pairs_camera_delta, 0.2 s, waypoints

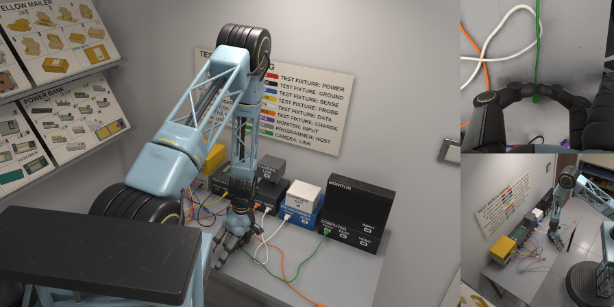R 29 346 1309, -4 87 50, -74 31 -60, 0, tips 0 -14 157, 30 124 158, 0 8 160, -30 125 157. Base. Camera 975, 2 -86 -52

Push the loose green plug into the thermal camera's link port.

position x=-1 y=+2 z=+0 rotation rx=-0.3 ry=-0.1 rz=+0.2 grip=+1 thumb thumb_x=+0 thumb_y=+1 thumb_z=-1 index index_x=+0 index_y=-4 index_z=+3 middle middle_x=+0 middle_y=-5 middle_z=-3 ring ring_x=+0 ring_y=-5 ring_z=+4 | base forward=+0 left=+0 turn_left=+0.0
